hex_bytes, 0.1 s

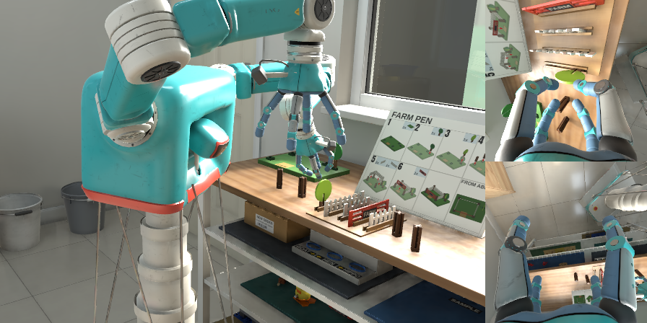R 105 187 858, 0 100 0, 29 0 96, 126, tips 0 -73 123, 72 0 123, 0 72 123, -72 0 123. L 224 395 1352, 37 89 28, -6 32 -94, 34, tips 0 24 123, 24 0 123, 0 -23 123, -23 0 123. Base. Camera 524, 1 27 96, 100 -2 0

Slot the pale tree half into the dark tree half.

8008008008008008000008008008008008008008008008008008008007F981181A800800800BA5800800800800800800800800800800800800800800800
